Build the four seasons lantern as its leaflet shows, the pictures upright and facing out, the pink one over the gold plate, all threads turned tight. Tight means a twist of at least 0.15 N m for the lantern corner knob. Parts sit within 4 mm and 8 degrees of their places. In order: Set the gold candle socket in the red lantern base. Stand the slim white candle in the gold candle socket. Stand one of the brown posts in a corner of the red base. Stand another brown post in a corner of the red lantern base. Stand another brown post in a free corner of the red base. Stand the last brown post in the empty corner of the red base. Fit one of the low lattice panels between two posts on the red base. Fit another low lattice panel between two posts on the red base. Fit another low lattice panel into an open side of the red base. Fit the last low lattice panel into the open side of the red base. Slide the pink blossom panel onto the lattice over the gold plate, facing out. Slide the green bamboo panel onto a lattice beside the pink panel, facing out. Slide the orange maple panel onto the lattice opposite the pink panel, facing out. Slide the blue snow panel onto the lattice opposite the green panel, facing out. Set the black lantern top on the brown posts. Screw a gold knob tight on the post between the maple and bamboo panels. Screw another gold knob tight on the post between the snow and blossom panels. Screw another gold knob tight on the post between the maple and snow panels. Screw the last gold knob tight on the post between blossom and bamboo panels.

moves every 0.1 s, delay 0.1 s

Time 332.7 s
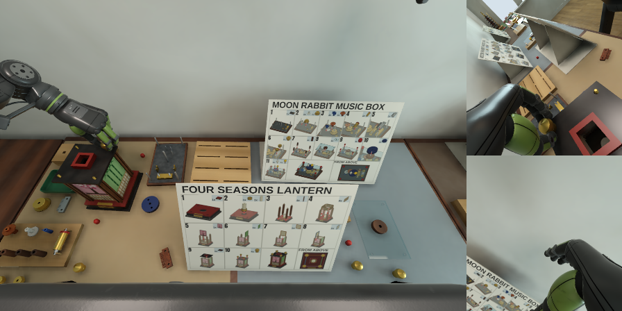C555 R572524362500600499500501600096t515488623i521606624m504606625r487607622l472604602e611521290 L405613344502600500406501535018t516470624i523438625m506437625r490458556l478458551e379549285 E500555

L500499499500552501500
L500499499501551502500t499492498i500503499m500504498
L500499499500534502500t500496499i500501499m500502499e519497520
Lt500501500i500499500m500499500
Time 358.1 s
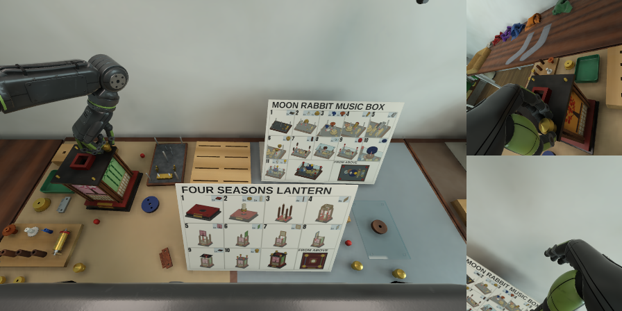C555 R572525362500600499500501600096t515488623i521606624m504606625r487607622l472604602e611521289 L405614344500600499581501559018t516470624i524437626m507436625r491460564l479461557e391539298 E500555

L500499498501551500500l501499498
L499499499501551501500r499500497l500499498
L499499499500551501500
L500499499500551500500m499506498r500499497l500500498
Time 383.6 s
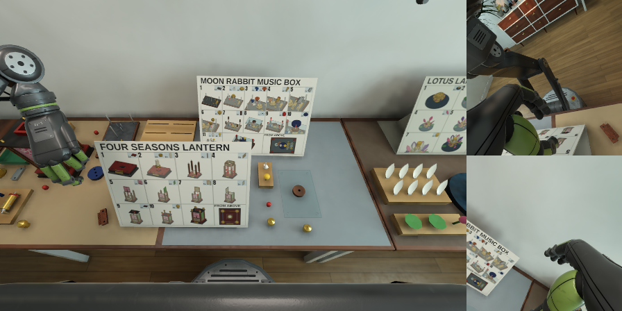C555 R572525362500600499500501600096t515488623i521606624m504606625r487607622l472604602e611521290 L406599314499600500462500593036t515478624i523427625m506427625r490460566l479461560e372543272 E500555

hold
hold
L516502497500495500500t500505501i500495500m500495501
L533505496500490500500
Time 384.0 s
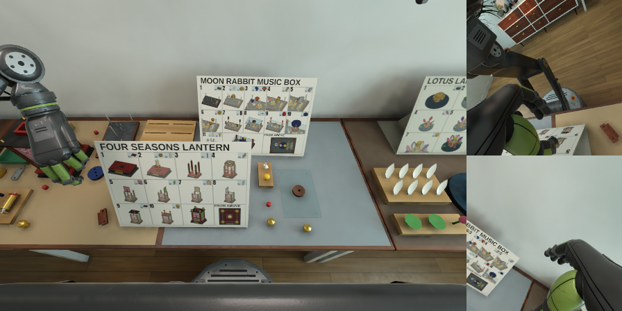C555 R572525363500600499500501600096t515488623i521606624m504606625r487607622l472604602e611521290 L406599314499600500461500592037t515479624i523427625m506427625r490460566l479461560e372543272 E500555

L545508495500486500500t500504500
L550511494500484500500i500499500m500499500
L552512494500484499500e506502512
L553513495500483499500e507501514
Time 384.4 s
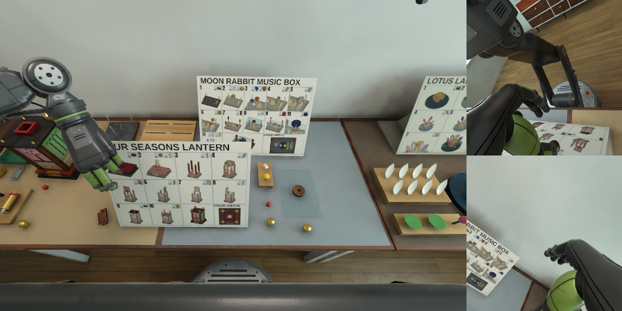C555 R572525362500600499500501600096t515488623i521606624m504606625r487607622l472604602e611521290 L428604312499600499441500581046t515483624i523422625m506422626r490460566l479461560e374545277 E500555

L553513495501483499500e508502515
L553514494501483499500e510504517
L553513494500482499500
L554513494500482499500
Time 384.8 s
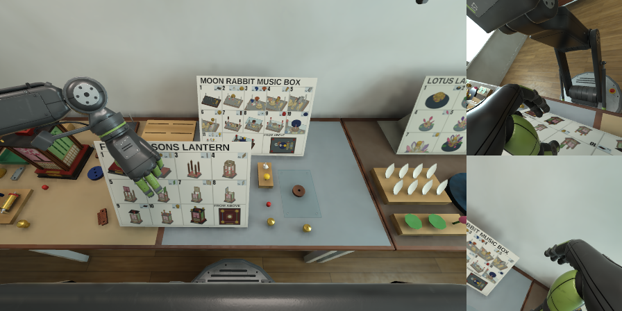C555 R572525362500600499500501600096t515488623i521606624m504606625r487607622l472604602e611521290 L451610310499600499422500563046t515483624i523422625m506422626r490460566l479461560e379546284 E500555

L553514494501483499500
L553514494501483499500e520505525
L553514495501483499500e523502527
L553513495501483499500e528501529
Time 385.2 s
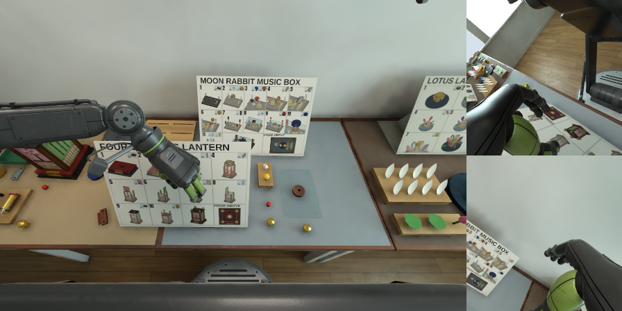C555 R572525362500600499500501600096t515488623i521606624m504606625r487607622l472604602e611521290 L473617308499600499409499542046t515483624i523422625m506422626r490460566l479461560e387548295 E500555

L553515494500483499500e532502530
Re499500501 L552515494501482499500e538501531
Re499500501 L551516495501482499500e542502529
L551517494501483499500e545510526
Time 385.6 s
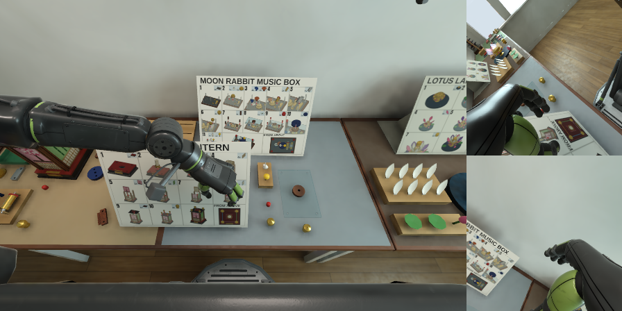C555 R572525362500600499500501600096t515488623i521606624m504606625r487607622l472604602e610521290 L495623306499600499401499517046t515483624i523422625m506422626r490460566l479461560e403549308 E500555

L551521494501483499500e546524522
L550523495501483499500e542537515
L547527495501483499500
L543526497501483499500
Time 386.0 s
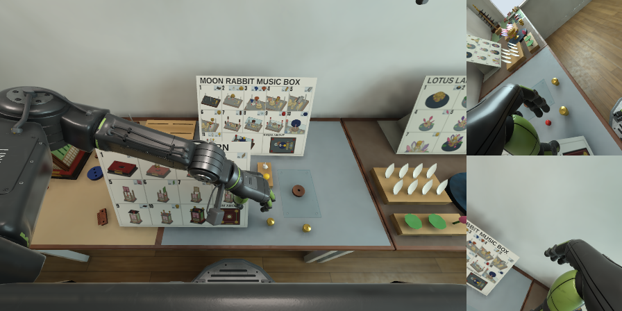C555 R572525362500600499500501600096t515488623i521606624m504606625r487607622l472604602e610521290 L516634304499600499400499492046t515483624i523422625m506422626r490459566l479461560e421563314 E500555

L535529497501484499500
L525530498502487499500
L515529499502489499500
L508524499501491500500
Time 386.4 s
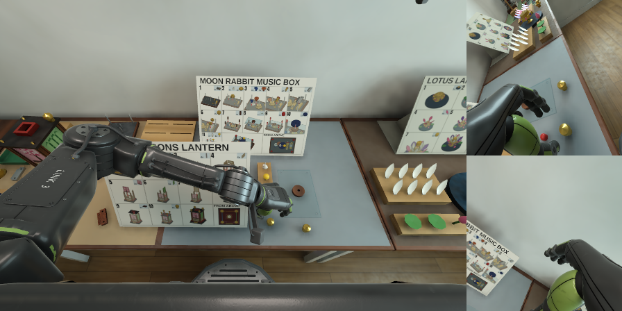C555 R571525362500600499500501600096t515488623i521606624m504606625r487607622l472604602e610521290 L528646303500600499404500473046t515483624i523422625m506422626r490459566l479461560e431581311 E500555

L503514499501495500500
L500505500
hold
hold
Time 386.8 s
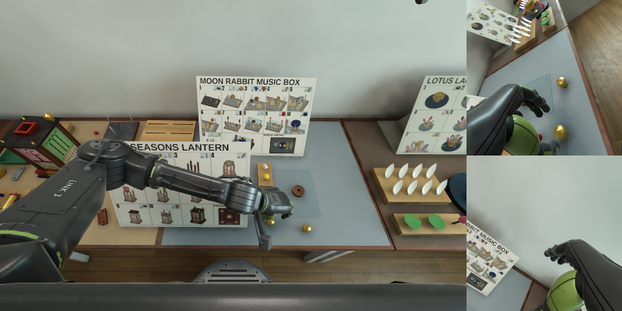C555 R571525362500600499500501600096t515488623i521606624m504606625r487607622l472604602e610521290 L529650304500600500405500469046t515483624i523422625m506422626r490459566l479461560e433585309 E500555

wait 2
L499510498
L498522498499500500500e503509496
L498527498e504511494
L499523500
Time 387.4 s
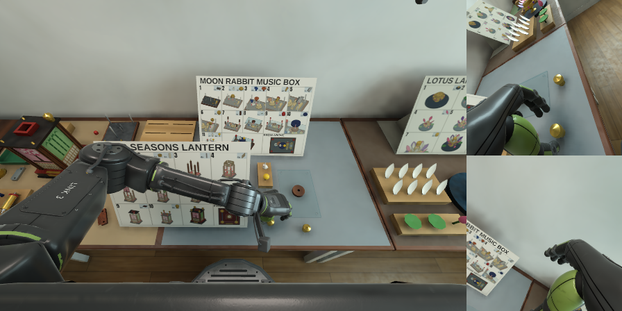C555 R571525362500600499500501600096t515488623i521606624m504606625r487607622l472604602e610521290 L529656303500600499405499469046t515483624i523422625m506422626r490459566l479461560e433588308 E500555

L499515499
hold
hold
Lt500495500i500505500m500506500
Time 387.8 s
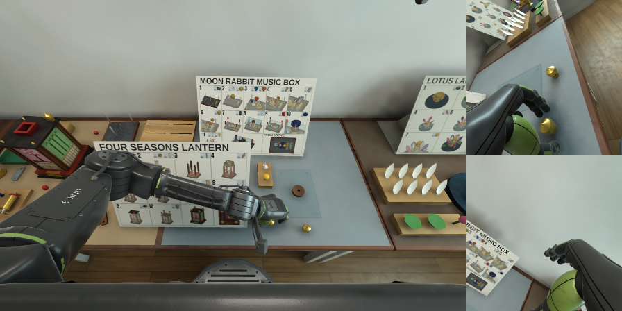C555 R571525362500600499500501600096t515488623i521606624m504606625r487607622l472604602e610521290 L529662303500600499405500469046t515483624i523422625m506422626r490459566l479461560e434590306 E500555

hold
Lt500495500i500505500m500506500
Lt500496500i500505500m500506500
Lt500496500i500505500m500506500
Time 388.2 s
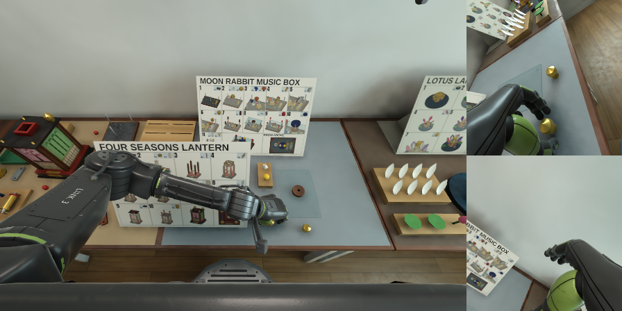C555 R571525362500600499500501600096t515488623i521606624m504606625r487607622l472604602e610521290 L529662303500600499405500469035t515478624i523428626m506429626r490459566l479461560e434590306 E500555

Lt500496500i500505500m500506500
Lt500496500i500505500m500506500
Lt500496500i500505500m500506500
Lt500496500i500506500m500506500
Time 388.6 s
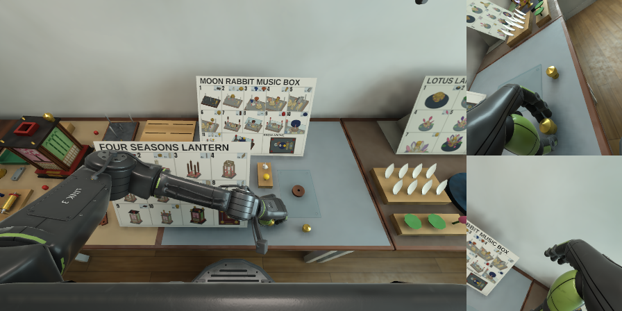C555 R571525362500600499500501600096t515488623i521606624m504606625r487607622l472604602e610521290 L529662303500600499405500469023t515474624i523435626m506437626r490459566l479461560e434590306 E500555

Lt499500500i500506500m500501499
Li500506500
Lt500495499i500501499m500504499
Lt502489498i500502499m500506499r500500498l500499498
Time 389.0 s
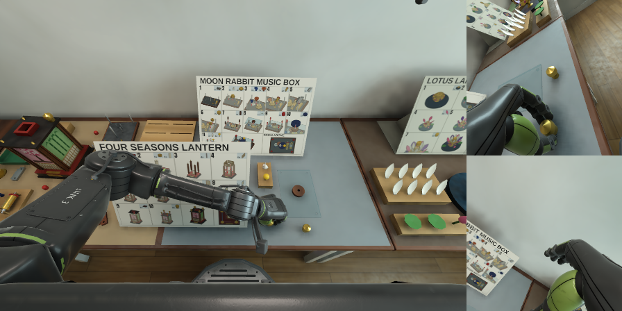C555 R571525362500600499500501600096t515488623i521606624m504606625r487607622l472604602e610521290 L529662303500600499405500469021t514475625i524440626m506438625r490459566l479461560e434590306 E500555

Lt502488497r500500497l501500497
L500498499i499504499m500505498l501500497
L500493499m500506498r499500497l501500497
L499489499i499505498m500506497r499500497
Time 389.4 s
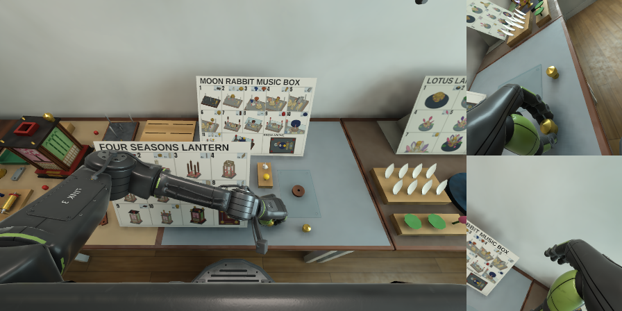C555 R571525362500600499500501600096t515488623i521606624m504606625r487607622l472604602e610521290 L529662303500600499405499469018t516472624i524439626m506439626r491460563l480461556e434590306 E500555

L499491499r500500497l500500498
Lm500507497r500499497l500500498
Lt500489498l500500498
Lr500499497l500499498
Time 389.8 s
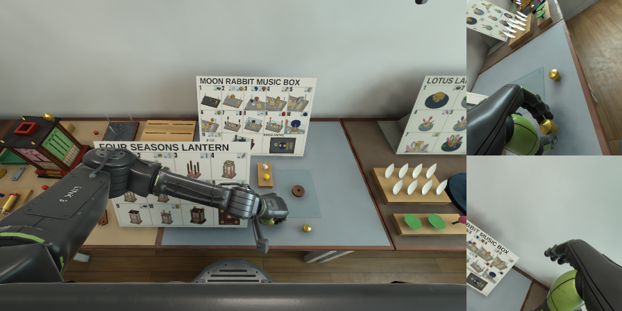C555 R571525362500600499500501600096t515488623i521606624m504606625r487607622l472604602e610521290 L529659303500600499405500469018t516473624i524439625m507440626r490459559l479461554e433589307 E500555

L499496500
L498485500500498500500t501488497r500499498l500499499
L495472501500495501500i499505499m499507497l500499499
L491462502500494500500t501487497r499499499e491483508
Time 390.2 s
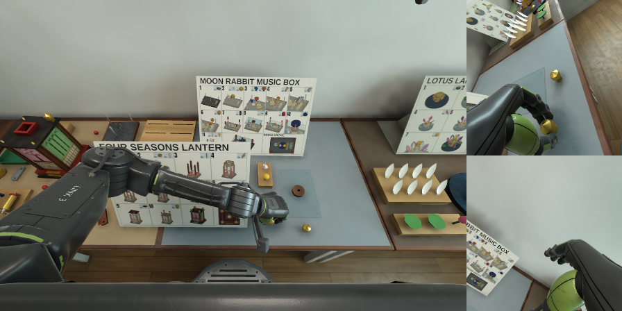C555 R571525362500600499500501600096t515488623i521606624m504606625r487607622l472604602e610521290 L528655303500600499406499467018t516473625i524439625m507440626r490458557l479460552e432587308 E500555

L486456503500493500500e487478509
L482454505500493500500i499506498r500499499l500499500e483477508
L479455506500493500500e480476506
L476457508500493500500e478474505
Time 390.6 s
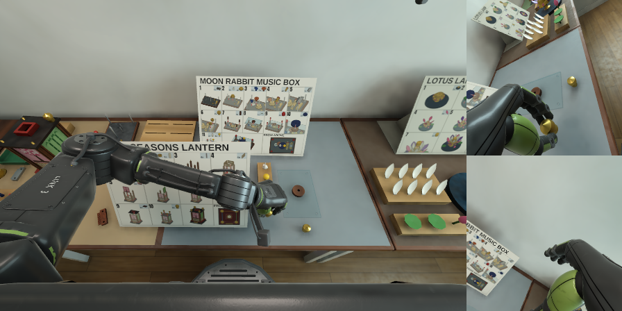C555 R571525362500600499500501600096t515488623i521606624m504606625r487607622l472604602e610521290 L523639305500600499409500458018t516472625i524439626m506440626r490457556l478459551e427580310 E500555

L474457508500492500500
L472458509500492501500
L471460509500493501500
L470461509499493500500
